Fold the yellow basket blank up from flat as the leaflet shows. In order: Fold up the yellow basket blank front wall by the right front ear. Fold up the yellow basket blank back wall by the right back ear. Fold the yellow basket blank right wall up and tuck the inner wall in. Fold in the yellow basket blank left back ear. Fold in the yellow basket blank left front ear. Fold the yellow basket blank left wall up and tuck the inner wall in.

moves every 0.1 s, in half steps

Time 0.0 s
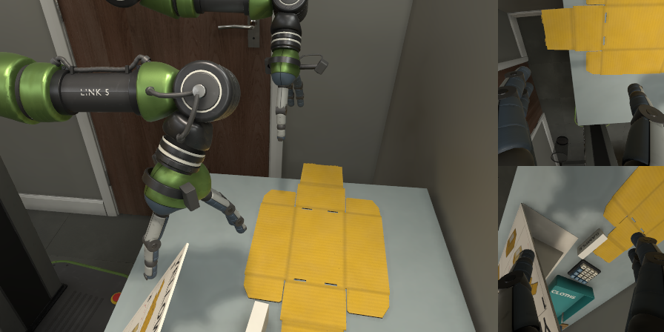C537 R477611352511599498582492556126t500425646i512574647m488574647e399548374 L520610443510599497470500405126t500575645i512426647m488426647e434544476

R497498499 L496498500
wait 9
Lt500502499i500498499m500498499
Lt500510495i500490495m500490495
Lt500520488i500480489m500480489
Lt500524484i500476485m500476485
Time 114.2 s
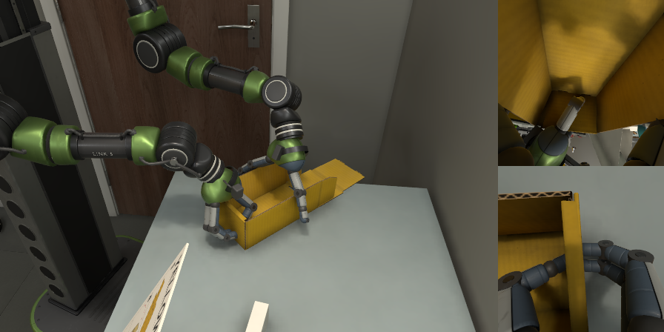C537 R489657399522588459420492440005t500484627i512506630m488505629e379595410 L508650420464588470568503427126t500602627i512397628m488402631e444590494

R498514497 L502516496
R499508498
hold
Rt500504498i500494497m500495498
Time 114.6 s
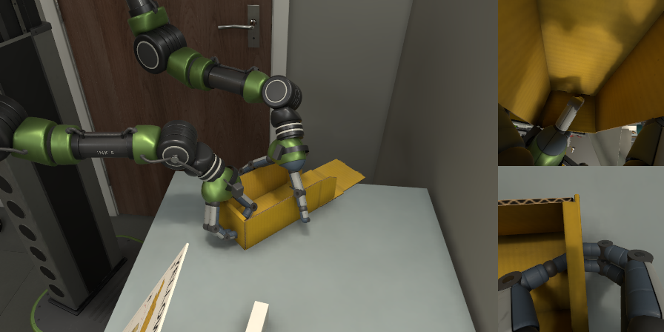C537 R489657398521588457420490441005t500483627i512506630m488505630e378595411 L508650419464588470568502427126t500602629i512397628m488403632e444590494

hold
hold
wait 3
L500516493
L503516491
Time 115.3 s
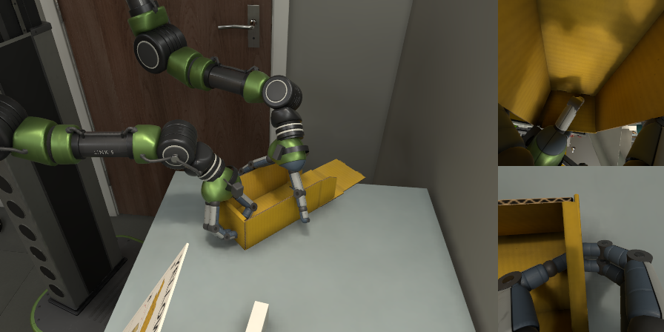C537 R489657398521587456420490441005t500483628i512505630m488504630e378595411 L508650419464588470568502427126t500601629i512397628m488403632e444590494

hold
Lt500498501
hold
hold
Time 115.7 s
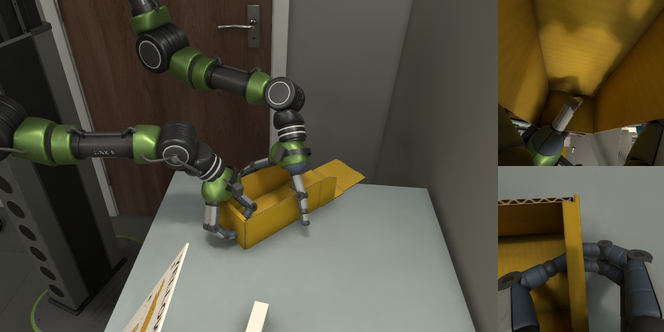C537 R489657398521587456420490441005t500483628i512505630m488504630e378595411 L509650418463588471568504427126t500599630i512398628m488403632e445589493

R499514498
R499518498
R499520498
R499524498
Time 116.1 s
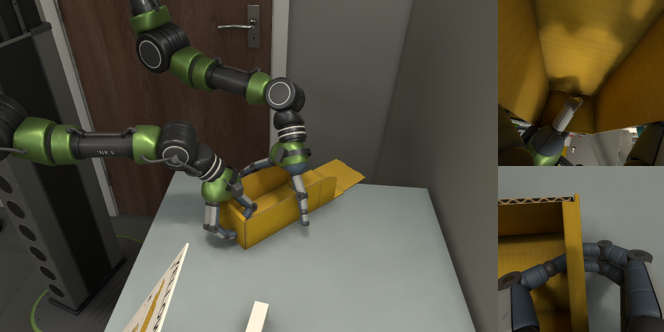C537 R489657398521587456420490441005t500483628i512505630m488504630e378595411 L509650418463588471568505426126t500599630i512398629m488403632e445589493

R499528498
R499530498 L499512498
R499534498
R499536498
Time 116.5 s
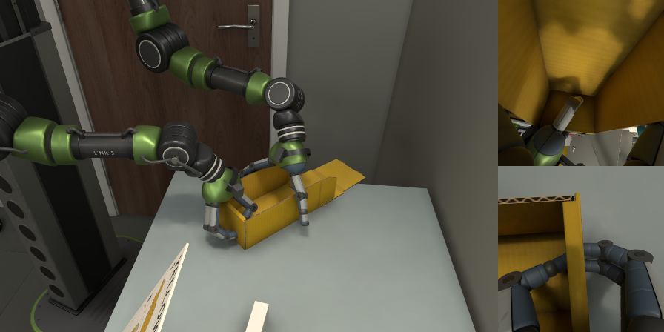C537 R489658399521588457420490441005t500483627i512506630m488505629e378594411 L508650418463588471568504426126t500599630i512398629m488403632e446589493

hold
Rt500504498
R498536497
hold
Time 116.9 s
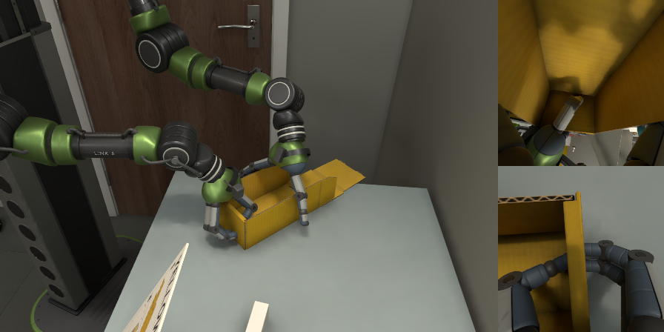C537 R489658399521588457420490441005t500484627i512506630m488505629e379594411 L508650418463588471567504426126t500599630i512398629m488403632e446589493

hold
L504504499500500500500
hold
Lt500499501
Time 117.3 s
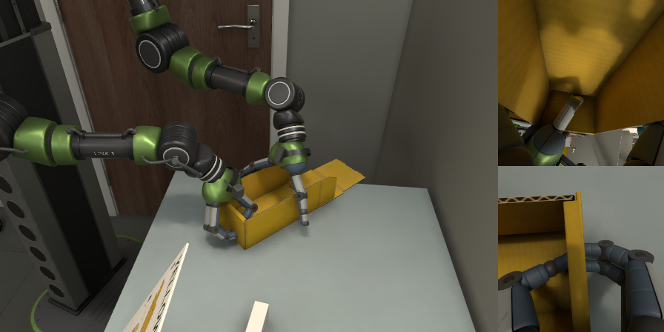C537 R489658399521588457420490441005t500484627i512506630m488505629e379594411 L508650419463588472567505426126t500599630i512398629m488403632e446589493

hold
L504502499500500500500
hold
Lt500499501i500503503m500501501
Li500503502
hold
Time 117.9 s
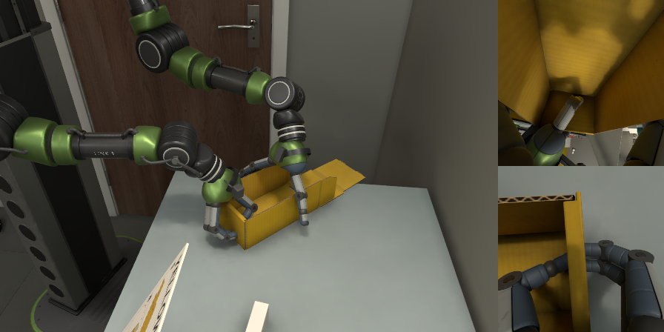C537 R489658399521588457420490441005t500484627i512506630m488505629e379594411 L509650419463589472568505426126t500598631i512400630m488404633e446589493

L504502499500500500500i500502501
Lt500499501
hold
Lt500499501
Rt500505497i500493497m500494497 Lt500499500
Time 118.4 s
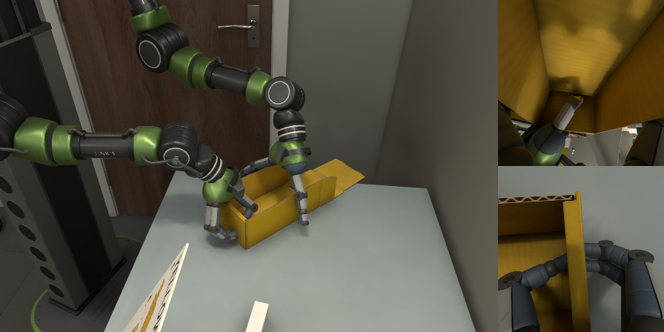C537 R489658399521588458420491440005t500484627i512506630m488505630e379594411 L509650419463589472568505427126t500597632i512401631m488404633e446589493

Ri500492497m500493497 Lt500500499
Rt500505498 L503500501497502502500t500501499i500498499m500498499
L504490499493506500500
L506474501493512500500
L509450503496520501500
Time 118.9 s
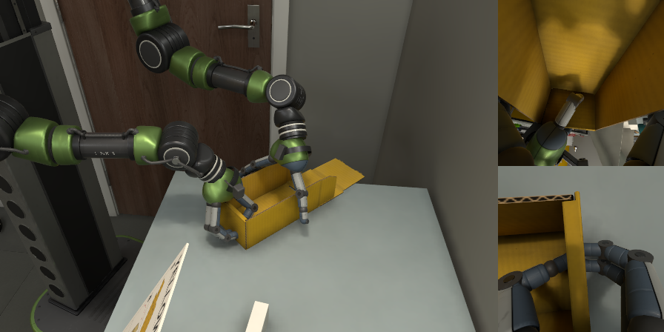C537 R489658399521588458420491440004t500484627i512506630m488505629e379594411 L509648419462588471565503424126t500598631i512399629m488402632e446589493

R495528496 L513430506498524501500t500502499i500499499m500498498
R496510498 L516420506501526502500t500503497m500497497
R496498498 L513424506501526502500t500503497m500497497
R499498496490498499500 L511436505501522502500t500503498m500497498
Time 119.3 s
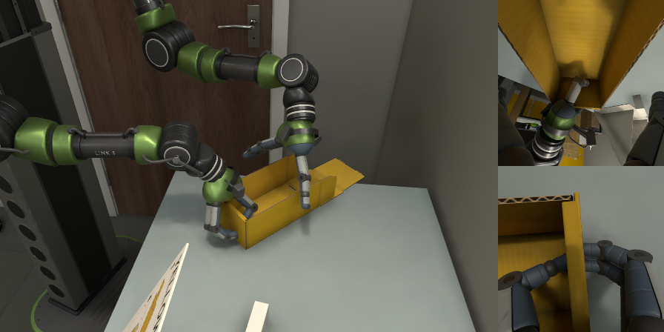C537 R489657399520588457420490441004t500483628i512505630m488504630e378595411 L511636420458588476554503416126t500601629i512398629m488400630e450587491

R503498493492492498500 L505452504500516500500
R504500488493488497500 Lt500501499m500499499
R506502484494484499500 L497488502
R510502479496478498500
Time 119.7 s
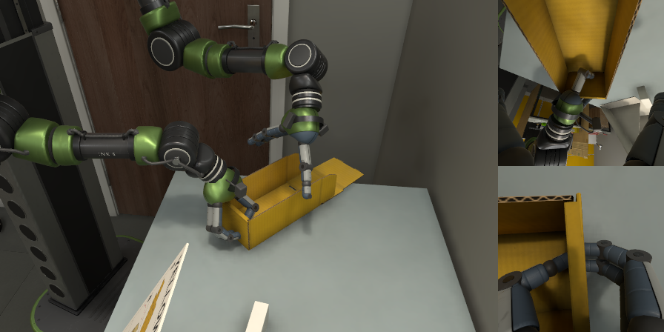C537 R491657397524587456424489436004t500483628i512505630m488504630e378595410 L512630420457588479548503412126t500603627i512398629m488398629e452586490

R515502476497474499500
R517504475499472498500
R518504473499470498500
R518504473499470498500
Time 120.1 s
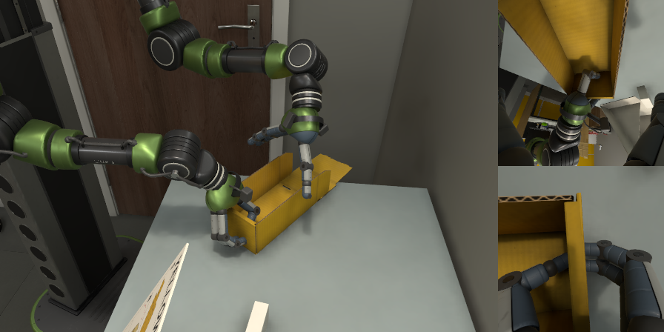C537 R494657393530587460434489425004t500483628i512505630m488504630e380594410 L512630420456588479548503412126t500603627i512398629m488399629e453586490

R520502475497470499500
R521502477497470499500
R522502478499470498500
R523504480499468498500
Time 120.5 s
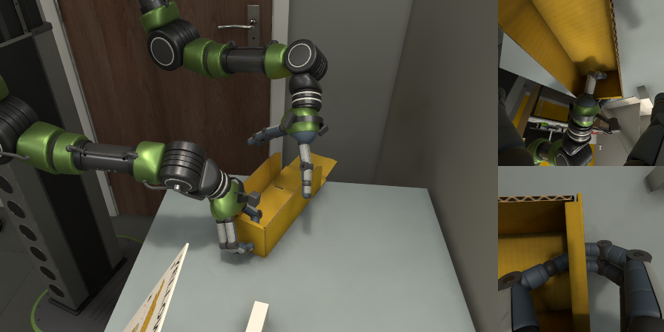C537 R497657389537587466448488415004t500483628i512505630m488504630e383594408 L512630420457588479548503412126t500603627i512398629m488399629e452586490

R521504481499468498500
R521502481499470498500
R519502485499474498500
R517502486499478498500
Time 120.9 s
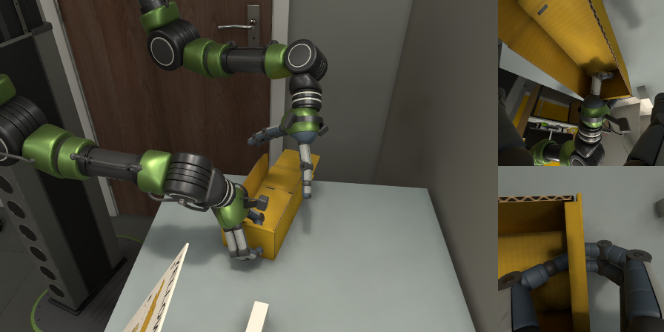C537 R501657386542587473464489408004t500483628i512505630m488504630e389593406 L512630420457588479548503412126t500603627i512398629m488399629e452586490

R513502491499482498500
R510502493499486498500
R507504496499490498500
hold
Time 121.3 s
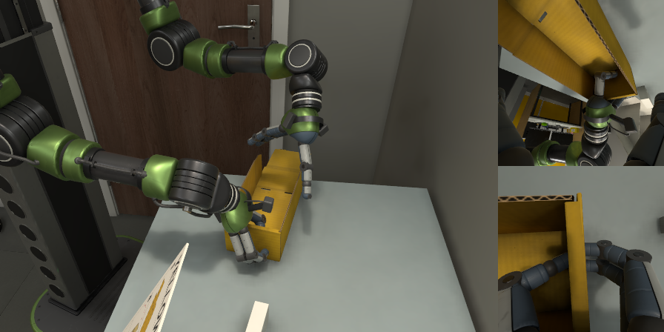C537 R504657385544587476472488405004t500483628i512505630m488503630e392592404 L512630420456588479548503412126t500603627i512398629m488399629e452586490

Rt500507496m500496498
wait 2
R497500499t500504498i500496498m500497499
R498498501t500501500i500499500m500499500
Rt500499500i500501500m500501500
Rt500498500i500503500m500503500
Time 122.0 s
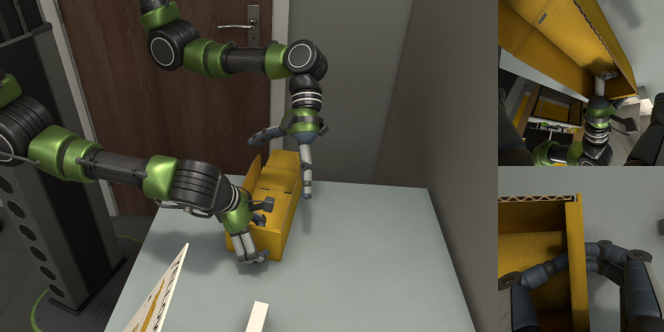C537 R504657385544587477473488405006t500481629i512506631m488504631e392592404 L512630420456588479548503412126t500603627i512398629m488399629e452586490

R499500503505498497500t500497499i500504499m500504499
R502500506508498494500t500494500i500509500m500509500
R503502508516500495500t500492501i500513500m500514500
R504504509517500493500t500495501m500513500
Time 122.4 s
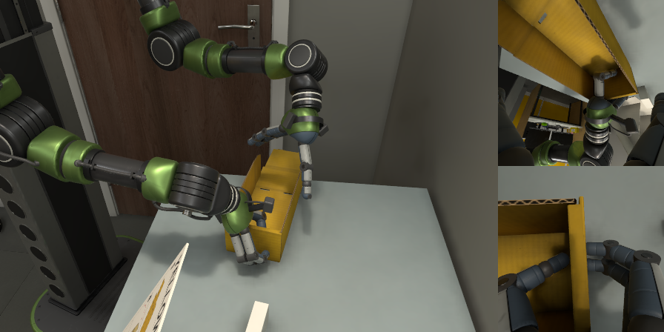C537 R504657386546587481473493404020t500476629i512514631m488512630e392592404 L512630420456588479548503412126t500603627i512398629m488399629e452586490

R503510508514500496500t500500501
R502516506t500504500m500504500
R499522503503500498500t500504500
R497528502
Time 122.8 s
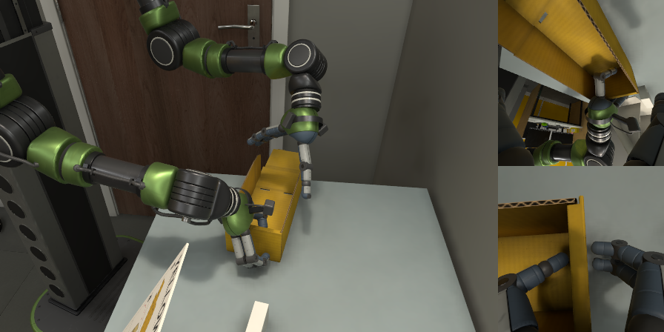C537 R505657387547587486473500404027t500477629i512520631m488521630e393592403 L511630420457588479548503412126t500603627i512398629m488399629e452586490

hold
R497528499
hold
hold
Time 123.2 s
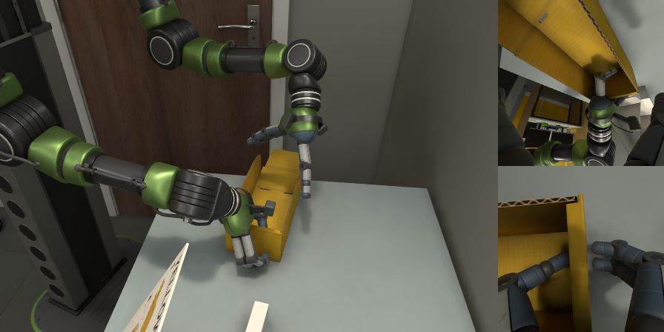C537 R505658387546588487473500404026t500478629i512521631m488521630e394591403 L511630421457588479548503412126t500603627i512398629m488399629e453586490

hold
Lt500499501i500501501m500500501
Lt500493506i500508506m500507505
Lt500483513i500518513m500518513
Lt500476516i500524515m500524515
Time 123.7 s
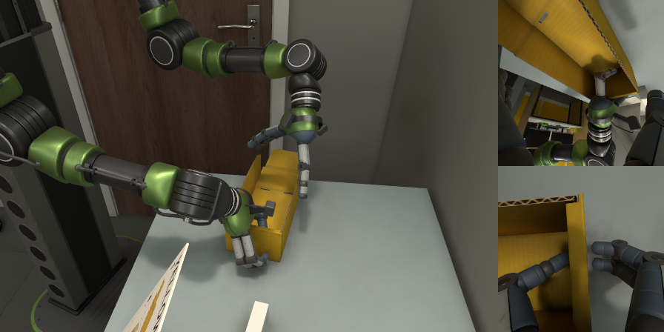C537 R505658387546588487473500404026t500478629i512521631m488521630e394591403 L511630421457588479548503412126t500596633i512405634m488405634e453586490

Lt500479513i500521512m500521512
hold
hold
hold
Li500501501
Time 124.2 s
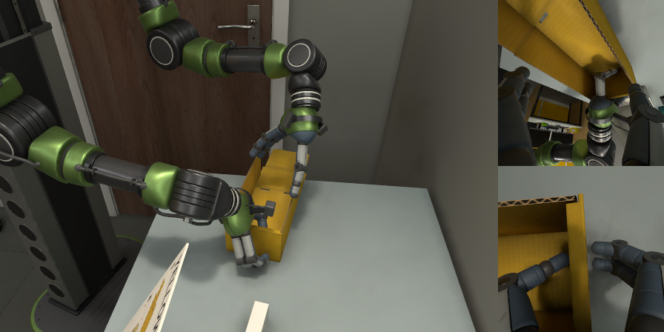C537 R505658387546588487473500404026t500478629i512521631m488521630e394591403 L511630421457588479548503412126t500575645i512425646m488425646e453586490

R497518502498500501500t500491500i500509500m500509500 L503500501t500491500i500510501m500510501
R492502503496500512500t500483509i500518508m500517509 L504498502498502497500t500488500i500513501m500513501
R489486505495500522500t500477516i500520514m500519515 L507496503494502494500t500489500i500512500m500512500
R487468506495502529500t500475514i500522513m500522513 L508494504492504491500t500489499i500510499m500510499
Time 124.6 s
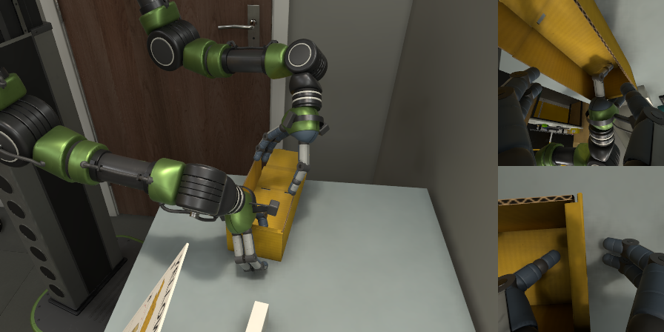C537 R504657387537592486473496404061t500461640i512539641m488539642e396591403 L513630421458588478547500412107t500563646i512439647m488439647e452586491

R484466508494502535500t500469508i500526508m500527508 L508492509490504488500t500489499i500510499m500510499
R482476509493502536500t500473502i500518503m500519503 L510490512489506483500t500489500i500511500m500511500
R486486507495502529500t500484500i500516501m500516501 L513490516488506482500t500488500i500512500m500512500
R491494504498502518500t500496500i500508500 L514490514485506481500t500487496i500513496m500512496
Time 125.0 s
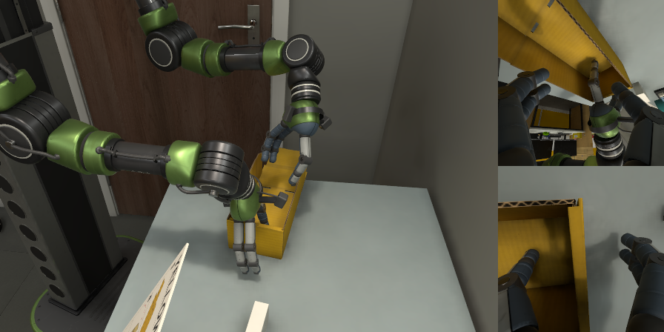C537 R501653389519597483473489404114t500431645i512563647m488563647e401589402 L515628422466590473544490411080t500549645i512452646m488452647e450587493

R496498501 L517490515484506479500t500488492i500512492m500512492
R498500501 L519488514483506478500t500487485i500513485m500513485
L518490517485508477500t500490490i500508492m500508492
L518488517483508478500t500497500i500501500m500502500
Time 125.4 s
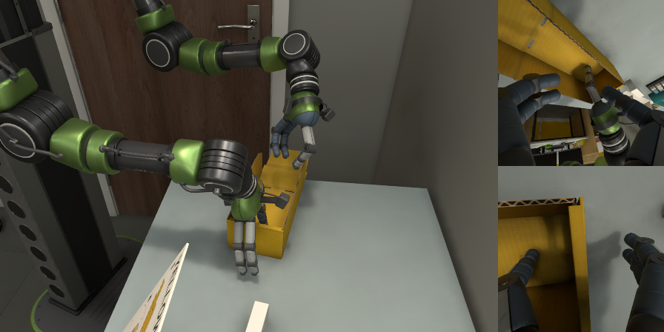C537 R501653389516597483473488404115t500433645i512565647m488566647e403589402 L519626425476591466538476411050t500534633i512467634m488467634e448589496

R498498501 L518490517483508478500t500498496i500501496m500501496
L518492517483506478500t500499499i500501499m500501499
R498498501 L520494516482506476500t500494496i500504497m500504497
L520496516482508476500t500499498i500502498m500502498
